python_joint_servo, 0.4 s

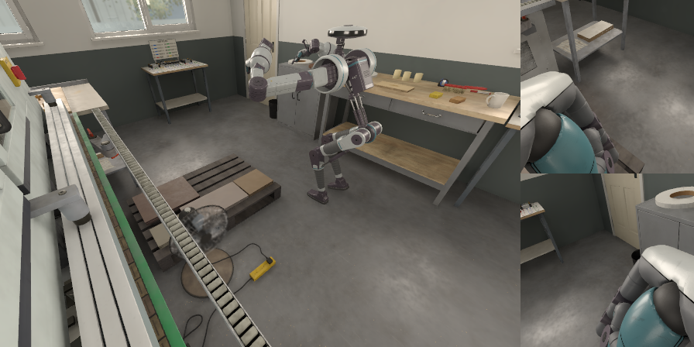R joints 105 56 -56 130 45 -90 121, 725 -174 1096, 46 49 -74, 72 -70 -2, 0, tips 30 54 100, 26 60 154, 9 54 93. L joints 103 71 -47 125 63 -97 110, 684 350 1099, 31 -38 -87, -57 -81 15, 0, tips 30 -55 100, 26 -60 153, 9 -55 93. Torso joints 354. Base. Camera -794 1539 1518, 61 -51 -61, -65 -76 -2
right.servo_j([1.837, 0.984, -0.983, 2.271, 0.787, -1.575, 2.116])
right.gripper.move(0.000)
right.move_thumb(0.030, 0.054, 0.100)
right.move_index(0.026, 0.060, 0.154)
right.move_middle(0.009, 0.054, 0.093)
left.servo_j([1.796, 1.233, -0.823, 2.180, 1.094, -1.699, 1.924])
left.gripper.move(0.000)
left.move_thumb(0.030, -0.055, 0.100)
left.move_index(0.026, -0.060, 0.153)
left.move_middle(0.009, -0.055, 0.093)
torso.move(0.354)
base.move(0.000, 0.000, 0.000)

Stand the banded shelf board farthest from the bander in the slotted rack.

right.servo_j([1.837, 0.984, -0.983, 2.271, 0.788, -1.574, 2.115])
right.move_index(0.025, 0.060, 0.154)
left.servo_j([1.797, 1.231, -0.823, 2.180, 1.094, -1.700, 1.924])
left.move_thumb(0.030, -0.054, 0.100)
left.move_index(0.026, -0.059, 0.153)
base.move(0.086, 0.001, -0.001)
